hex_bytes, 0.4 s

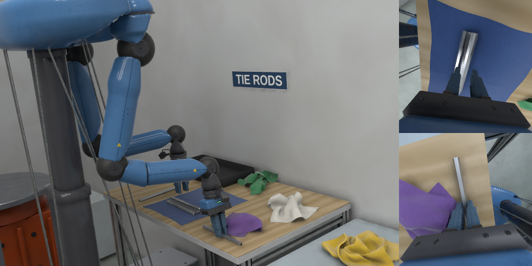R 10 669 1454, 11 98 -14, -81 1 -59, 12. L -127 609 1759, 0 100 0, 77 0 64, 25. Base. Camera 1544, -2 22 98, 100 9 0

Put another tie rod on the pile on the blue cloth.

80E7FD776800800800FFF95F81F79E8038004AAB27800800800
